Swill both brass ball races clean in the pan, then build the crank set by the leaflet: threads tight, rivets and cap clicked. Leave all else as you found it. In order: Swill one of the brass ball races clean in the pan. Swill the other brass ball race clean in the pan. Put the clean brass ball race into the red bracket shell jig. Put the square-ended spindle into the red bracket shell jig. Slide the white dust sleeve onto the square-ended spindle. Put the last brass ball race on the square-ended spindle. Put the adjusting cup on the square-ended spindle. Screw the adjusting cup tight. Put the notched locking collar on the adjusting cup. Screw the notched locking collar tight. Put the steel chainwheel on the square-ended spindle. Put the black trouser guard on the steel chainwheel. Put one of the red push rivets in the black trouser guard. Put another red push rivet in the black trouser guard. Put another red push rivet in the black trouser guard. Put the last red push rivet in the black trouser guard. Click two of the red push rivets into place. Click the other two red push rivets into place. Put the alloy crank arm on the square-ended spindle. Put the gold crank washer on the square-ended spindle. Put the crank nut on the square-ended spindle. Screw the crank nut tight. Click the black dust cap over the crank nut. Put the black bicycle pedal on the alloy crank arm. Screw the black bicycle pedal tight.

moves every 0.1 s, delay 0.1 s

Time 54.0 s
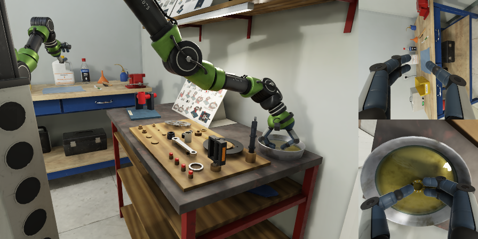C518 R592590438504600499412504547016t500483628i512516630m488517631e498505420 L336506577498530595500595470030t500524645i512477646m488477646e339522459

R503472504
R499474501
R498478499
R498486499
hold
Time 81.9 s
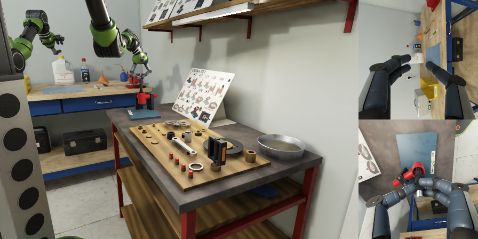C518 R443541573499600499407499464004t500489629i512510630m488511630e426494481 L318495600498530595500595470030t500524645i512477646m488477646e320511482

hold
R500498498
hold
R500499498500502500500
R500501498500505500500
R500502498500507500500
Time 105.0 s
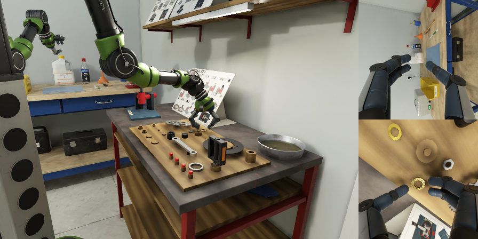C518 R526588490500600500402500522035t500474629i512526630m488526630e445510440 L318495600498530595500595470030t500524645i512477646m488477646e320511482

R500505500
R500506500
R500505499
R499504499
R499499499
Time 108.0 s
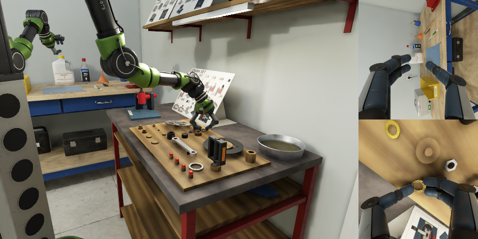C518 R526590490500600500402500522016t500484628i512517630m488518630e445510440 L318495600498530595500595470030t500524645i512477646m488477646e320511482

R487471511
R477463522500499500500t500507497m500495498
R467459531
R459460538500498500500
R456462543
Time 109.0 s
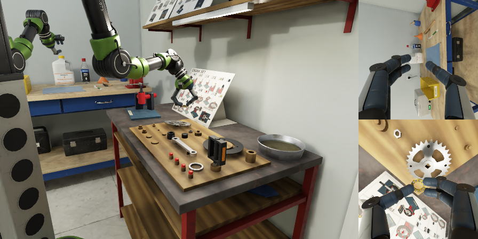C518 R500564516502600500402502518016t500484629i512517631m488517631e438510446 L318495600498530595500595470030t500524645i512477646m488477646e320511482

R451472547500498499500
R451473547
R451474547500498500500
R451475547500498500500
R450476548
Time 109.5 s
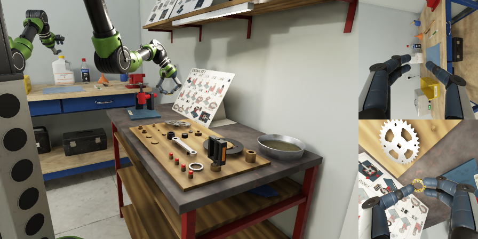C518 R481553536503600499401503516016t500484629i512517631m488517631e436506458 L318495600498530595500595470030t500524645i512477646m488477646e320511482

R450477548500498500500
R450477548t500507495
R450479548500498500500
R449480548501498500500
R450484548501498499500
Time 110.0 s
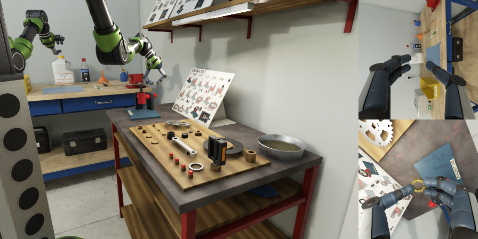C518 R461544556504600499401504514016t500484628i512517631m488518631e431498476 L318495600498530595500595470030t500524645i512477646m488477646e320511482

R451487546
R459494539500498500500
R469500529
R481504517
hold
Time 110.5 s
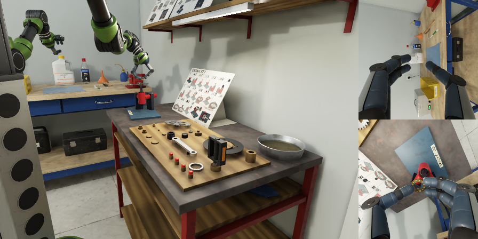C518 R444541574505600499401505511016t500484628i512517631m488518631e425487490 L318495601498530595500595470030t500524645i512477646m488477646e320511482

R497501501501500500500
hold
hold
hold
hold
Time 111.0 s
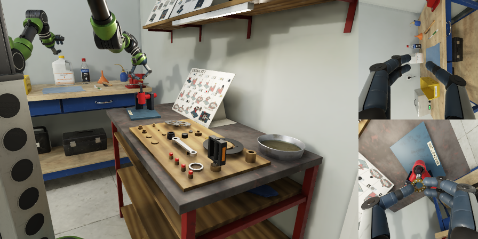C518 R443542575505600500401505511016t500484628i512517631m488518631e424486490 L318495600498530595500595470030t500524645i512477646m488477646e320511482

hold
hold
R502499498
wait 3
R500500498
R500506496499500500500
R499512493498500501500
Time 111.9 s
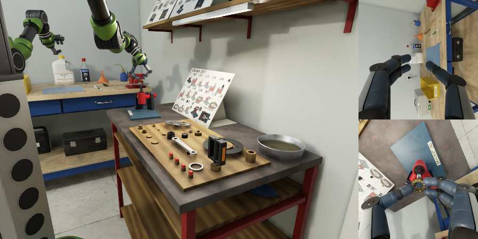C518 R443542575505600500401505511016t500484628i512517631m488518631e424487490 L318495600498530595500595470030t500524645i512477646m488477646e320511482

R500517493
R500519495
R501519497
R500519498
R500519498
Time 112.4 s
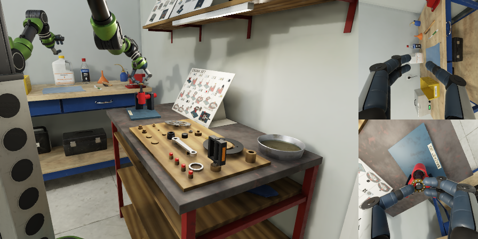C518 R443549573504600498401504511016t500484628i512517631m488518631e424487490 L318495600498530595500595470030t500524645i512477646m488477646e320511482

R500519498
R500519498
R501517499
R501512499
hold
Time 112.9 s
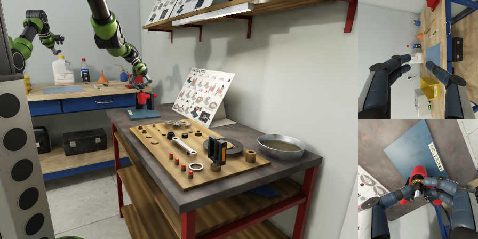C518 R442557573504600498401504511016t500484628i512517631m488518631e424485491 L318495600498530595500595470030t500524645i512477646m488477646e320511482

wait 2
R500499498
R500501498500499500500
R500503498
R500505498
R501505498
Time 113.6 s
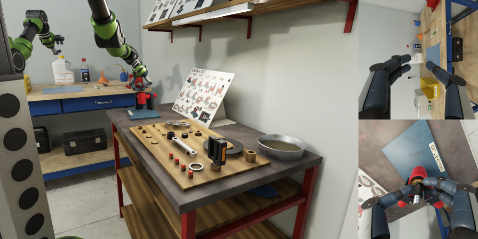C518 R442559573504600498401504510016t500484628i512517631m488518631e424485491 L318495600498530595500595470030t500524645i512477646m488477646e320511482

R501505498
R501504499t500505497i500496498m500496498
R500499498t500502499i500499499m500499499
Rt500499500i500501500m500501500
Rt500498500i500503501m500503501
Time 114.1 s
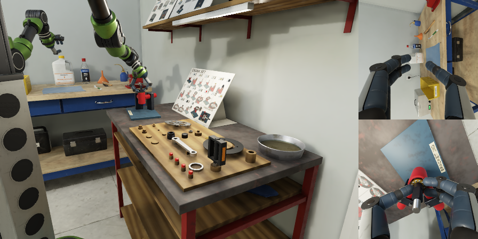C518 R442560573504600498401504510016t500484628i512517631m488518630e424485492 L318495600498530595500595470030t500524645i512477646m488477646e320511482

Rt500496500i500504500m500504500
Rt500496500i500504500m500504500
Ri500503500m500504500
hold
R500494494
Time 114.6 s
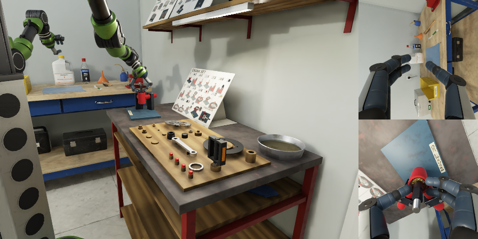C518 R442560573504600498401504510025t500479628i512522631m488522630e424485491 L318495600498530595500595470030t500524645i512477646m488477646e320511482

R498489487500501500500t500499500m500499500
R495487471500502500500t500499501
R491489454500503500500t500496501i500503500m500502500
R490493439500503501500t500493501i500506500m500505500
R490497431500504501500i500505500
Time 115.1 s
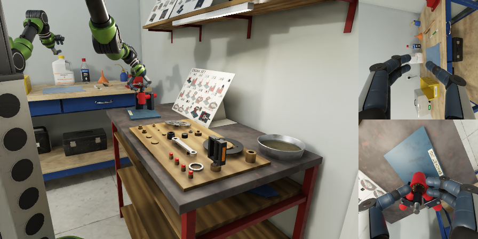C518 R440556564504600498401504512030t500477629i512523631m488523630e423497478 L318495601498530595500595470030t500524645i512477646m488477646e320511482

R493501428500504501500
R496505427500505501500
R501507428500505501500
R505509428500505501500
R510509429500505501500
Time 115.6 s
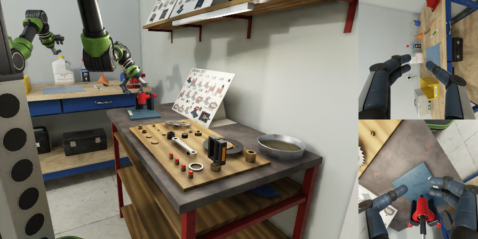C518 R438557536502600499402503518038t500472629i512527631m488527631e424510451 L318495600498530595500595470030t500524645i512477646m488477646e320511482

R514510429499506500500
R519511431499507500500
R524513433500509500500
R529514436500510501500
R534514439500510501500
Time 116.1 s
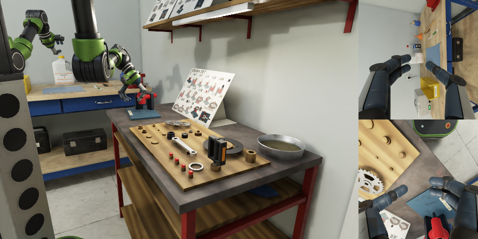C518 R444562508502600499404502528038t500472629i512527631m488527631e425514425 L318495600498530595500595470030t500524645i512477646m488477646e320511482

R539515443500510501500
R543516446500510500500
R547517449500510500500
R550517452500510500500
R553518456500509499500
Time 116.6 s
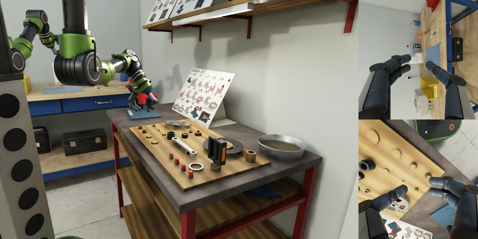C518 R460568485500600499409500541038t500472629i512527631m488527631e421512409 L318495600498530595500595470030t500524645i512477646m488477646e320511482

R555519459500509499500
R555521464500509499500
R554523468500508499500
R546522475500507499500
R534521482
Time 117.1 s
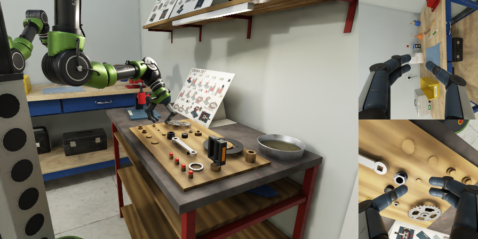C518 R482577470499600500415499552038t500472629i512527631m488527631e415512411 L318495600498530595500595470030t500524645i512477646m488477646e320511482

R521515490
R510508495500501499500
hold
hold
hold
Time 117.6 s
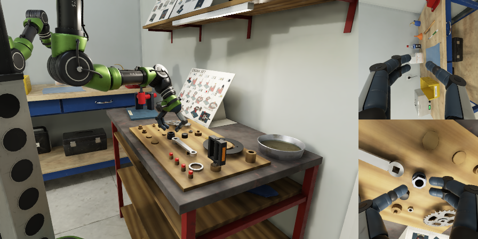C518 R489581466499600500416500555038t500472629i512527631m488527631e416513414 L318495600498530595500595470030t500524645i512477646m488477646e320511482

hold
hold
R500500500
R499500500
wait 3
R500505500
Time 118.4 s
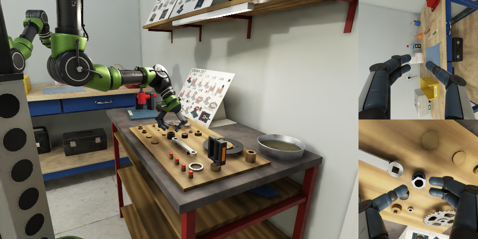C518 R488581467500600500416500555038t500472629i512527631m488527631e416513414 L318495600498530595500595470030t500524645i512477646m488477646e320511482

R500510500501500499500
R500515500
R500515500
R500511499
hold
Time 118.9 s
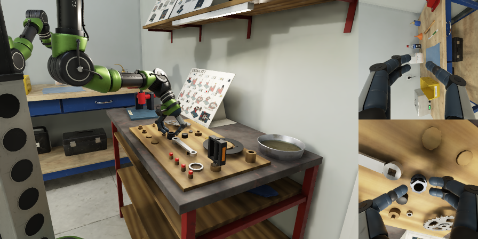C518 R488586467500600500416500555038t500472629i512527631m488527631e416513414 L318495600498530595500595470030t500524645i512477646m488477646e320511482

hold
Rt500504500i500495499m500496500
Rt500505500m500495500
Ri500495500m500495500
Rt500505500i500495500m500495500
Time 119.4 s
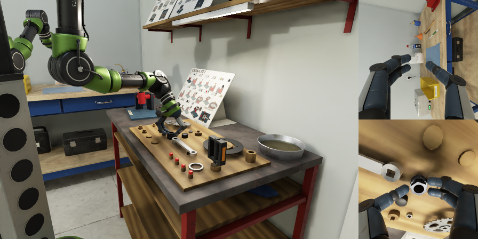C518 R488587467500600500416500555030t500476629i512523630m488523630e416513414 L318495600498530595500595470030t500524645i512477646m488477646e320511482

Rt500505500i500495500m500495500
Rt500505500i500495500m500495500
Rt500501499i500499499m500499499
Rt500504497i500497498m500497498
Rt500506496i500495497m500495497
hold
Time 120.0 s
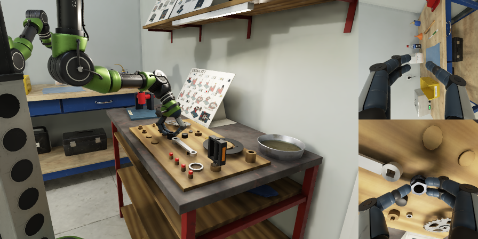C518 R488587467500600501416500555025t500479629i512521631m488521631e416513414 L318495600498530595500595470030t500524645i512477646m488477646e320511482

Rt500506498i500494498m500494498
hold
hold
R499495500i500494497m500494497
R498489503500499500500
R493478514500493500500
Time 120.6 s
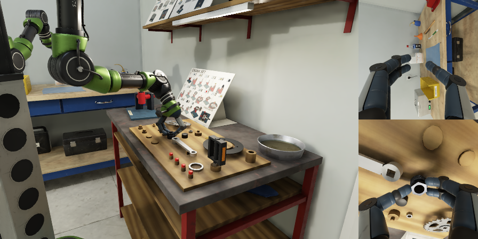C518 R488586467500600500416500555024t500480628i512521631m488521631e416513414 L318495600498530595500595470030t500524645i512477646m488477646e320511482

R488471525500487501500
R482466536501482501500
R479466544501478501500
R478467547501476501500
R478469549501475501500
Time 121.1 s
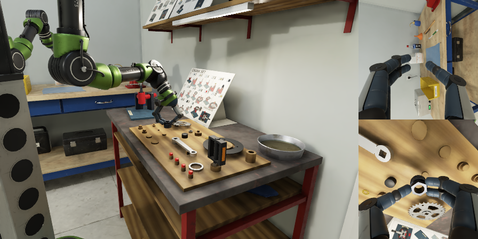C518 R483575479500600501407500536024t500480628i512521631m488521631e419513414 L318495600498530595500595470030t500524645i512477646m488477646e320511482

R477470548501475501500
R477472548501476501500
R476472549501476501500
R477473549501475501500
R477474549501475501500
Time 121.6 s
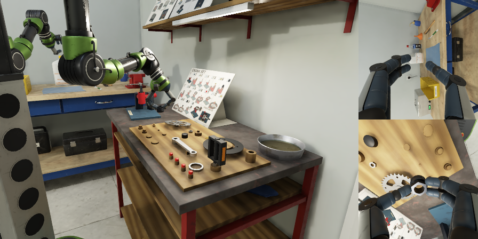C518 R474563500499600501400499503024t500480628i512521631m488521631e424514421 L318495600498530595500595470030t500524645i512477646m488477646e320511482

R477475549501475501500
R477476548500475501500
R476476548500475501500
R477476548500476501500
R477477548501476501500
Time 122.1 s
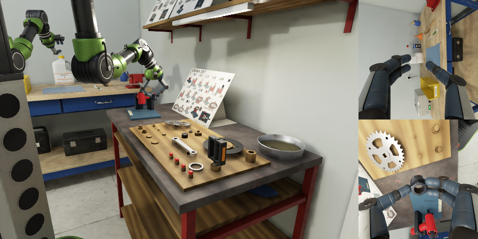C518 R465553520498600500405498467024t500480628i512521631m488521631e428513434 L318495600498530595500595470030t500524645i512477646m488477646e320511482

R477477548501476502500
R477478548501475502500
R477478548500475501500
R477479548500475501500
R477480548500475501500t500504499m500493497
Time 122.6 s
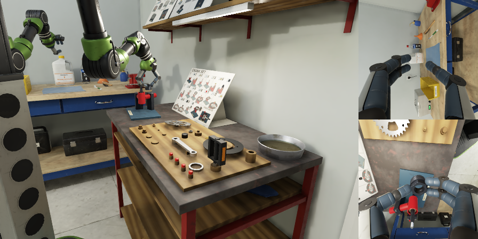C518 R456545540496600499422496437024t500480628i512521631m488521631e430510449 L318495600498530595500595470030t500524645i512477646m488477646e320511482

R477481549501476501500
R477482549501476501500
R477483548501476501500
R478486547500476501500
R479489544500477501500
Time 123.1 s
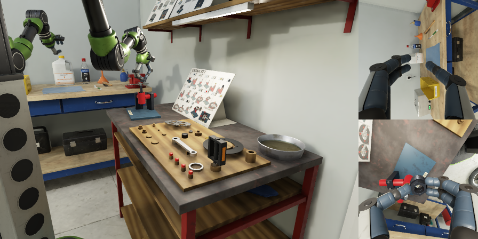C518 R447538561496600497448495415024t500479629i512521631m488521631e430504466 L318495600498530595500595470030t500524645i512477646m488477646e320511482

R483496536500481501500
R487501526501486500500
R493504514501492500500
R497502506
hold
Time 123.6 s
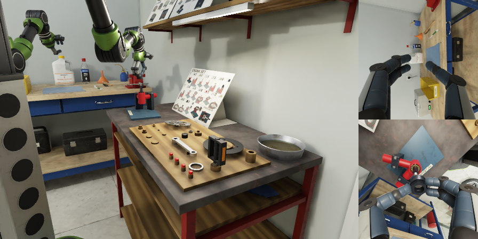C518 R441537574496600495469495405024t500479629i512521631m488521631e430499475 L318495601498530595500595470030t500524645i512477646m488477646e320511482

hold
hold
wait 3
R501499498
hold
hold
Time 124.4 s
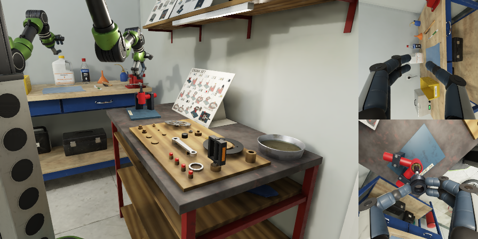C518 R441537574496600496469495405024t500479629i512521631m488521631e430499475 L318495600498530595500595470030t500524645i512477646m488477646e320511482

R503505498
R505512497
R506518497
R505519497501500500500
R503519498
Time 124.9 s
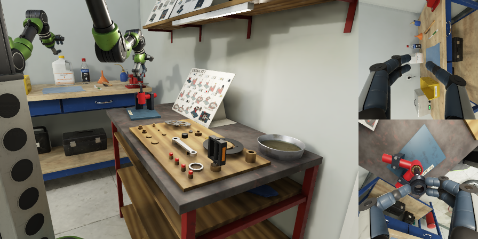C518 R442541573496600496469495405024t500479629i512521631m488521631e430499473 L318495600498530595500595470030t500524645i512477646m488477646e320511482

R501518498
R500518499
R500518499
R500519499
R500518498
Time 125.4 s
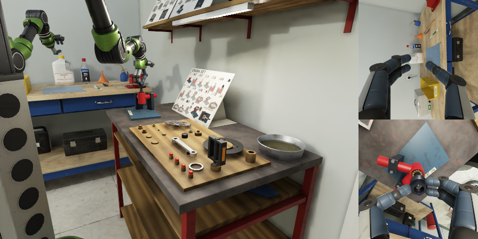C518 R443549573496600497469495405024t500479629i512521631m488521631e430500472 L318495600498530595500595470030t500524645i512477646m488477646e320511482

R500518498
R500516498
R500511498
R500506498
hold
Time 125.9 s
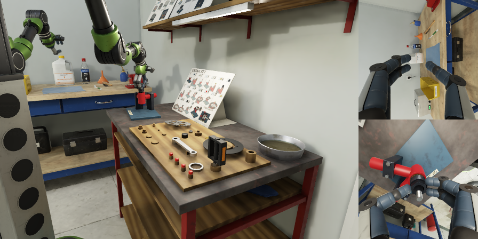C518 R443556573496600497469496405024t500479629i512520631m488521631e430500472 L318495600498530595500595470030t500524645i512477646m488477646e320511482

hold
hold
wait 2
R500501500
R500503500
R500504500
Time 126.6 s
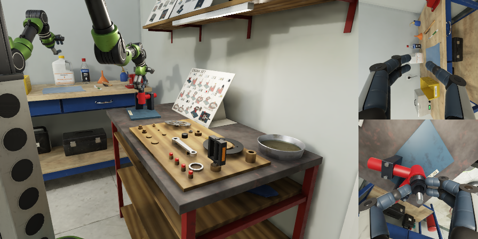C518 R442557573496600497469496405024t500479629i512520631m488521631e430500472 L318495600498530595500595470030t500524645i512477646m488477646e320511482

R501505499
R501506499
R501506499
R500499499
hold
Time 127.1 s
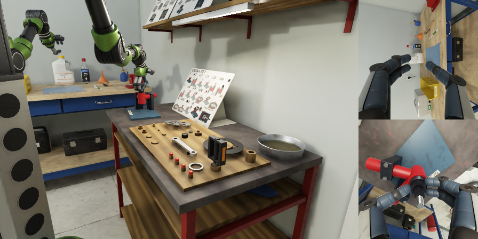C518 R442558573496600497469496405024t500478629i512520630m488520630e430500472 L318495600498530595500595470030t500524645i512477646m488477646e320511482

hold
hold
hold
hold
R501499499500504500500
R501499498499522499500
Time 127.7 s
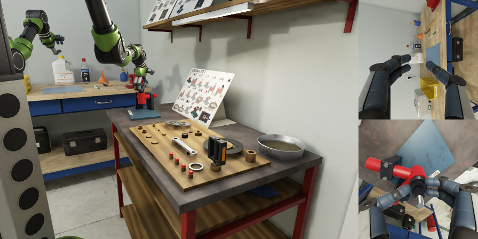C518 R442558573496600497468495405025t500478630i512520630m488520630e430500472 L318495600498530595500595470030t500524645i512477646m488477646e320511482

R501499498498544498500
R500499498498562498500
R500499499498570497500
R500499499498573497500t500506498m500493496
R500499499497574496500
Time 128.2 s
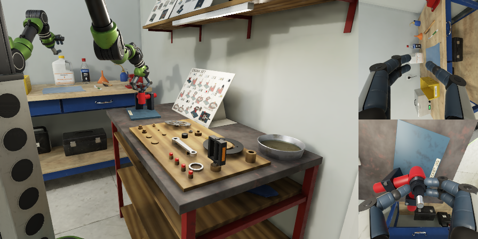C518 R442558573495600497411494454024t500479629i512519630m488520630e427495480 L318495600498530595500595470030t500524645i512477646m488477646e320511482

R501499499497572497500
R501499500497569497500m500494497
R501499499498554497500t500503499i500498499m500497499
R502498499500533497500t500499500i500500501m500500501
R501497498501515497500t500498500i500501500m500501500
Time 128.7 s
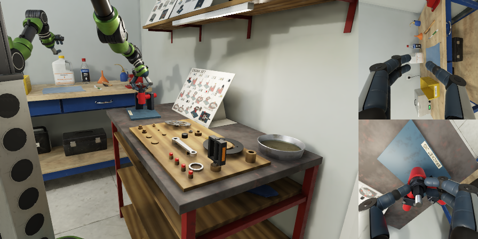C518 R442558573497600498407498537025t500478630i512520630m488521630e426478498 L318495600498530595500595470030t500524645i512477646m488477646e320511482

R501497498502505497500t500497500i500503500m500503500
R501497498502487498500m500503500
R500498498502463499500
R500499497501442500500i500502500
R500499497501430500500
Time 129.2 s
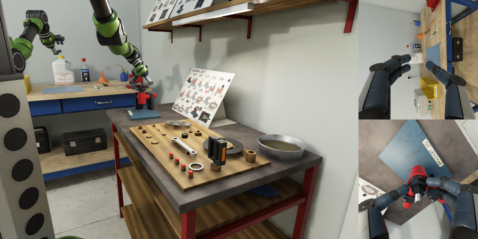C518 R442558574499600500401499512031t500475630i512523630m488524631e425487490 L318495601498530595500595470030t500524645i512477646m488477646e320511482

R501498497501426499500
R501499498501426499500i500501500
R501499499501426499500
R501499499501428500500
R501499500502440500500i500495500m500495500
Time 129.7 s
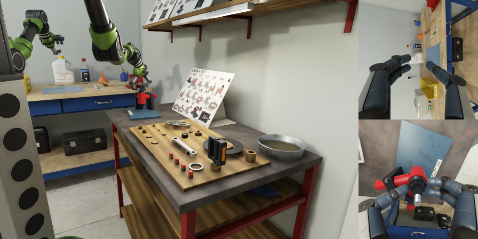C518 R442557573500600498439498420032t500475630i512524630m488524631e428500473 L318495600498530595500595470030t500524645i512477646m488477646e320511482

R502499500502462500500
R501500499m500495500
R500501499t500503499i500500499m500500499
R500501498501511500500t500506498i500499499m500498499
R500501498500533500500t500508497i500497499m500496498
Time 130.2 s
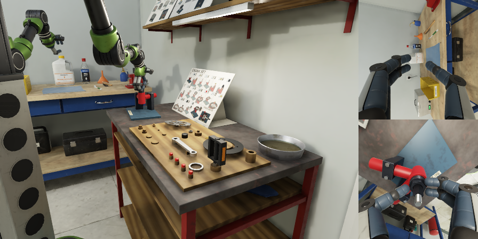C518 R442558573500600500467500406025t500477629i512520630m488520630e429501470 L318495600498530595500595470030t500524645i512477646m488477646e320511482

R500500498500554500500t500507497i500496499
R500500499500567500500i500496499m500495498
R501500499500572500500
R501499499500574499500
R501499498500575499500t500506498
